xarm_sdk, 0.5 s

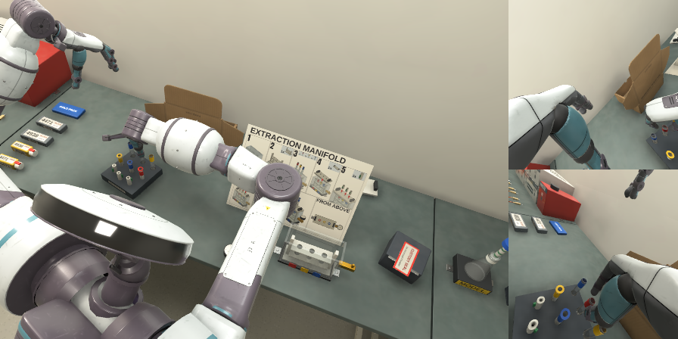R 549 463 105, 3 4 -100, 64 77 5, 13, tips 21 34 153, 23 82 155, 9 55 93. L 547 638 321, 0 0 -100, -100 0 0, 119, tips 21 14 152, 30 -130 154, 6 -130 154. Camera 39 -313 1063, 56 33 -76, 61 -78 11
right.set_servo_cartesian([549.1, 463.0, 104.6, 177.4, -0.2, 140.4])
right.set_gripper_position(96)
right.move_thumb(21.4, 34.2, 153.3)
right.move_index(22.9, 81.6, 155.2)
right.move_middle(8.8, 54.6, 92.7)
left.set_servo_cartesian([547.4, 638.0, 321.5, 180.0, 0.0, -90.0])
left.set_gripper_position(850)
left.move_thumb(21.4, 13.5, 151.9)
left.move_index(29.9, -129.6, 153.6)
left.move_middle(5.8, -130.1, 154.5)

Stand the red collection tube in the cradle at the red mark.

right.set_servo_cartesian([549.0, 463.1, 104.6, 177.4, -0.2, 140.3])
right.set_gripper_position(34)
right.move_thumb(21.4, 40.2, 153.3)
right.move_index(23.9, 76.1, 155.2)
right.move_middle(8.8, 54.6, 92.8)
left.set_servo_cartesian([547.2, 638.0, 321.0, 180.0, 0.0, -90.0])
